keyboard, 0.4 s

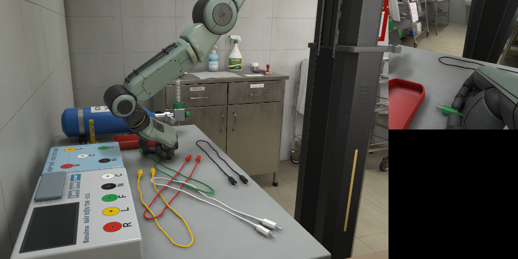R -115 386 1011, -17 88 44, 97 8 21, 0, tips 22 42 127, 25 69 129, 8 53 85, -13 48 75. Base. Camera 385, 0 29 96, 100 0 0

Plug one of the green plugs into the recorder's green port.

> r20 s1 thumb -1 -4 2 index -1 2 1 middle 0 0 -5 ring 0 1 -4
